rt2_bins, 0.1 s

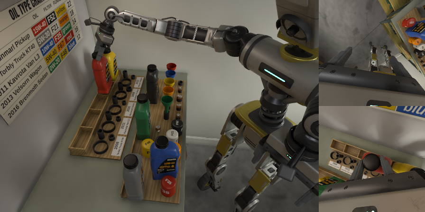R 498 -655 288, 50 -4 -87, -9 -100 0, 46. L 334 215 354, 0 0 -100, 0 -100 0, 110. Base. Camera 690 278 812, -36 -62 -69, -86 50 0

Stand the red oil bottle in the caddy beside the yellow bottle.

0 126 120 126 128 128 128 172 128 128 128 128 128 128 0 128 128 128
